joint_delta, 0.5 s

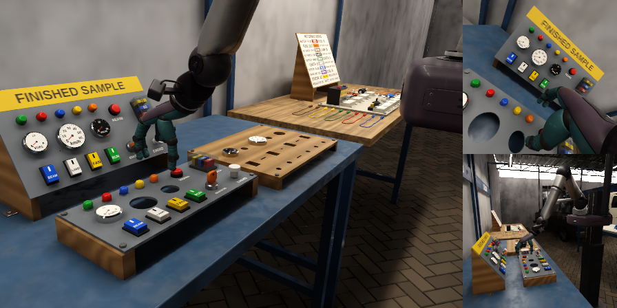R joints -34 58 -13 100 33 -15 -4, 583 188 72, 6 0 -100, 100 0 6, 70, tips 15 4 125, 24 89 125, 6 89 125, -10 40 66, -21 39 60. Torso joints 866. Base. Camera 58 682 335, 53 -78 -33, -82 -57 4

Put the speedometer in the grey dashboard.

R806468628555232460507501t500500500i500500500m500500500r500500500l500500500 B500500500
